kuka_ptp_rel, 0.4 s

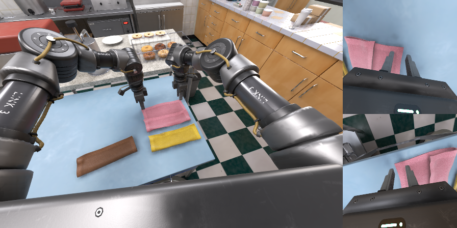R joints 94 -7 -134 40 -67 40 40, 643 -113 884, -11 -2 -99, -97 -19 11, 30. L joints 99 6 -126 70 -61 26 78, 590 125 884, -11 -2 -99, 97 19 -11, 32. Torso joints 737. Base. Head -6 54. Camera 123 -7 1423, 58 -6 -81, -10 -100 0

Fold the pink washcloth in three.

R: PTP_REL {A1 -0.64, A2 -0.44, A3 -0.39, A4 -0.72, A5 0.39, A6 0.09, A7 0.11}
L: PTP_REL {A1 -0.11, A2 -0.05, A3 -1.03, A4 0.43, A5 1.32, A6 -0.02, A7 0.69}
